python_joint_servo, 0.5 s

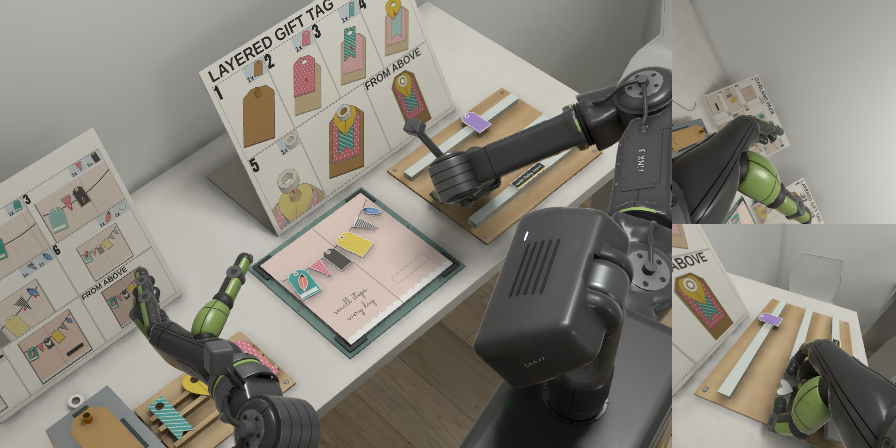R joints 104 74 -126 115 -135 90 -18, 430 -482 14, 42 -10 -90, -25 -97 -1, 19, tips 17 23 107, 17 71 108, 7 44 74, -10 41 66, -21 39 59. L joints 75 43 -19 138 56 -91 149, 417 129 456, 52 -86 5, -83 -48 27, 96, tips 15 12 123, 21 -106 124, 4 -106 125, -13 -107 122, -28 -104 102. Torso joints 331. Base. Camera -157 639 1389, 39 -52 -76, -84 -55 -5
right.servo_j([1.815, 1.292, -2.198, 2.006, -2.356, 1.573, -0.317])
right.gripper.move(0.019)
right.move_thumb(0.017, 0.023, 0.107)
right.move_index(0.017, 0.071, 0.108)
right.move_middle(0.007, 0.044, 0.074)
right.move_ring(-0.010, 0.041, 0.066)
right.move_little(-0.021, 0.039, 0.059)
left.servo_j([1.312, 0.756, -0.327, 2.406, 0.971, -1.593, 2.596])
left.gripper.move(0.096)
left.move_thumb(0.015, 0.012, 0.123)
left.move_index(0.021, -0.106, 0.124)
left.move_middle(0.004, -0.106, 0.125)
left.move_ring(-0.013, -0.107, 0.122)
left.move_little(-0.028, -0.104, 0.102)
torso.move(0.331)
base.move(0.000, 0.000, 0.000)

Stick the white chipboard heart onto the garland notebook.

right.servo_j([1.733, 1.291, -2.127, 1.992, -2.370, 1.578, -0.313])
right.move_thumb(0.016, 0.023, 0.106)
right.move_ring(-0.010, 0.041, 0.065)
right.move_little(-0.021, 0.039, 0.060)
left.servo_j([1.307, 0.757, -0.326, 2.409, 0.968, -1.591, 2.597])
torso.move(0.332)
